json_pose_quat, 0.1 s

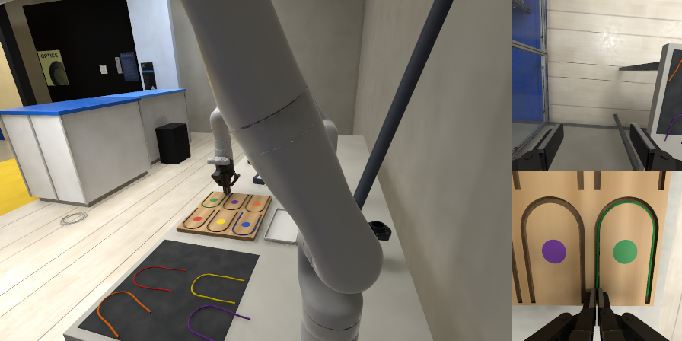R 458 -318 40, 0 0 -100, 100 -4 0, 2. L 446 606 228, 0 0 -100, 0 -100 0, 85. Camera 97 656 524, 21 -91 -36, -98 -21 -4
{"right": {"position": [0.458, -0.318, 0.040], "rotation": [0.000, -0.722, -0.692, 0.002], "gripper": 0.002}, "left": {"position": [0.446, 0.606, 0.228], "rotation": [0.000, -1.000, 0.000, 0.000], "gripper": 0.085}}

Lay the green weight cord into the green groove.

{"right": {"gripper": 0.017}}
